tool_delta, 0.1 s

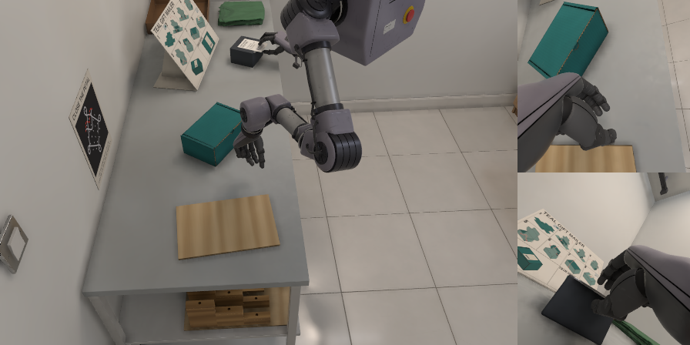R 7 1032 1751, -81 47 35, -43 -88 19, 27, tips 15 26 125, 22 68 126, 5 67 126, -11 40 66, -27 38 59. L -19 1016 1022, 24 91 -34, 51 -42 -75, 32, tips 15 -23 124, 23 -70 125, 5 -70 125, -11 -40 66, -27 -38 59. Base. Camera 1110, -1 72 69, 100 2 0

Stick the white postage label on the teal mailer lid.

R500500500500500500495t500505500i500495500m500496500r500500500l500500500 L500500500500500500501t500500500i500500500r500500501l500500500 B500500500
